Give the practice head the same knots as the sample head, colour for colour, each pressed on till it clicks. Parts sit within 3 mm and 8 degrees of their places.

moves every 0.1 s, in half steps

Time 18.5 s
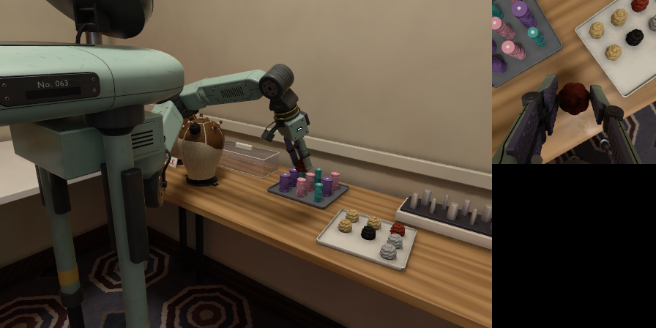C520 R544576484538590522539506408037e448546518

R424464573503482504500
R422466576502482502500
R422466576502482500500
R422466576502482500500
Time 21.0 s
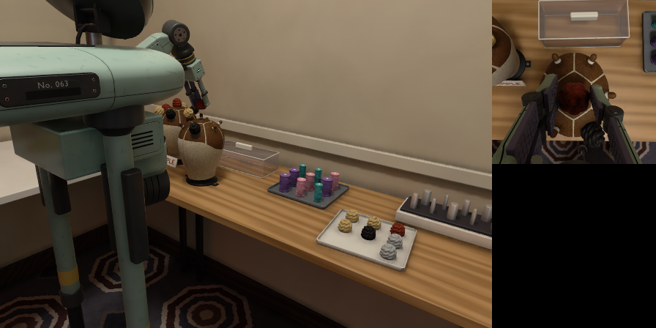C520 R465550559527590536580500440037e389551499

R502514500
R502528500
R500534502
R500532502
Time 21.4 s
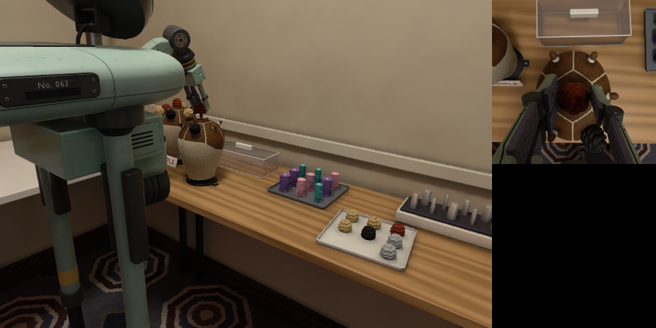C520 R466555559527590536580500440037e388554499

R500532502
R500532500
R502528502
R505524503
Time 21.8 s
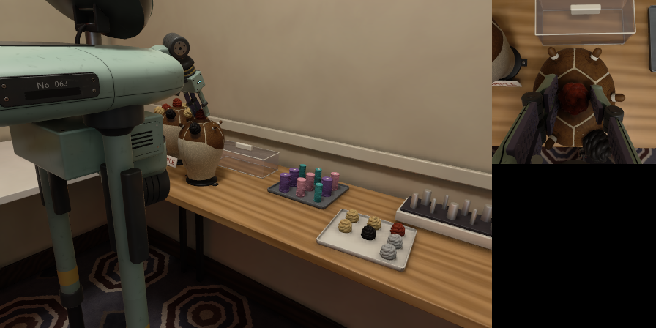C520 R466559560527589537580500440037e386557499

R505528503
hold
R505530503
hold
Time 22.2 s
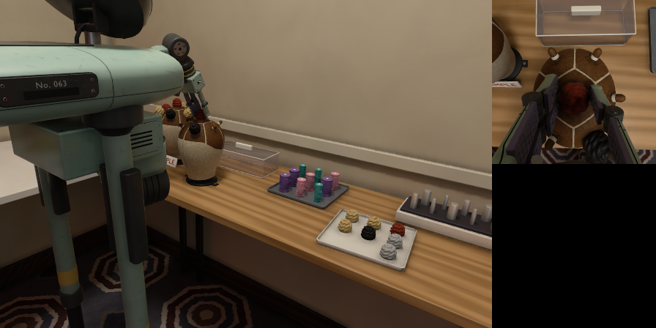C520 R466560560527589538580501440037e386557499

hold
R502512502
R500498500
R500496500
